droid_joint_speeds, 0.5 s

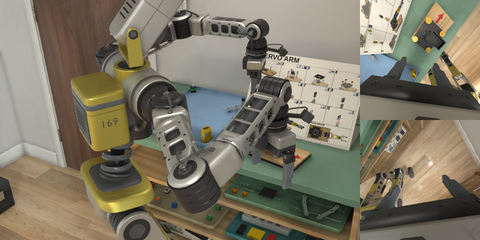R joints 97 110 -74 134 -76 108 -155, 220 -409 249, 0 0 -100, 0 -100 0, 110. L joints 101 15 -93 79 -80 92 20, 485 34 231, 0 0 -100, -69 -72 0, 67. Torso joints 416. Base. Camera -348 -1145 876, 37 81 -46, 89 -44 -6

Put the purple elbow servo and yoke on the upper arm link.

[0.00, 0.00, 0.00, 0.00, 0.00, 0.00, 0.00, 0.00, 0.00, 0.37, -0.06, 0.44, -0.02, -0.07, 0.76, 0.39, 0.000, 0.000, 0.000, 0.000]
